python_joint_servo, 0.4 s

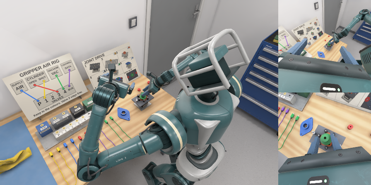R joints 92 39 -109 122 -133 50 61, 454 -38 927, 48 41 -77, 65 -76 0, 38. L joints 50 68 17 129 -64 87 -1, 317 238 1285, 57 -70 -43, -81 -54 -21, 110. Torso joints 394. Base. Camera -188 565 1818, 53 -46 -71, -64 -77 2
right.servo_j([1.605, 0.674, -1.894, 2.127, -2.322, 0.869, 1.062])
right.gripper.move(0.038)
left.servo_j([0.871, 1.183, 0.293, 2.258, -1.120, 1.515, -0.012])
left.gripper.move(0.110)
torso.move(0.394)
base.move(0.000, 0.000, 0.000)

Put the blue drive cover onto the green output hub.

right.servo_j([1.641, 0.427, -1.822, 2.026, -2.249, 1.099, 1.297])
right.gripper.move(0.056)
left.servo_j([0.862, 1.177, 0.302, 2.261, -1.123, 1.518, -0.013])
torso.move(0.395)
